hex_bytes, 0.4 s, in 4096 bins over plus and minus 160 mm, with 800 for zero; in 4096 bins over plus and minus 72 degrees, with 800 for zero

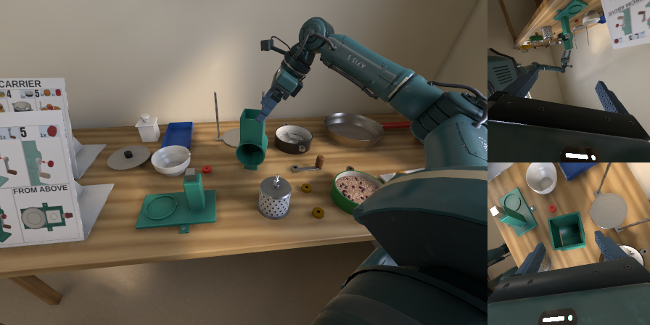R 54 259 556, -50 86 10, 19 0 98, 95. L -425 172 -10, 60 23 77, -66 -41 63, 110. Base. Head -36 39. Camera 466, 0 63 78, 100 0 0

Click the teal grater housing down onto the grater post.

7FD7EEA77800800800234800800800800800800000800800800800800
